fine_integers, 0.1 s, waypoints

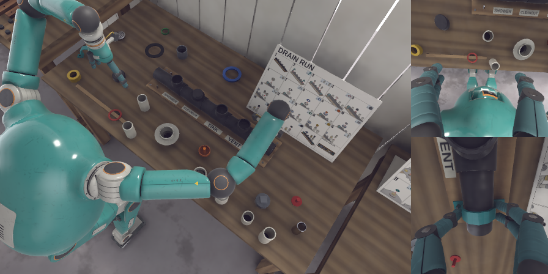R 599 -501 58, 0 1 -100, 100 0 0, 59, tips 0 -40 146, 12 37 147, -12 37 146. L 369 44 279, 0 0 -100, 0 -100 0, 126, tips 0 75 145, 12 -74 147, -12 -74 147. Base. Camera 54 -629 1101, 36 28 -89, 62 -78 1
59909,-50135,5847,-22165,-22188,-44,5936,0,-3982,14566,1152,3663,14655,-1151,3664,14645,36916,4414,27897,31405,7,9,12610,0,7514,14544,1152,-7403,14656,-1151,-7403,14656,0,0,0

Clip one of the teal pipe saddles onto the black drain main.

59868,-50256,5899,-22134,-22232,-104,6437,0,-4283,14566,1152,3963,14655,-1152,3964,14645,36928,4394,27871,31409,8,2,12610,0,7514,14544,1152,-7403,14656,-1151,-7403,14656,14,31,1
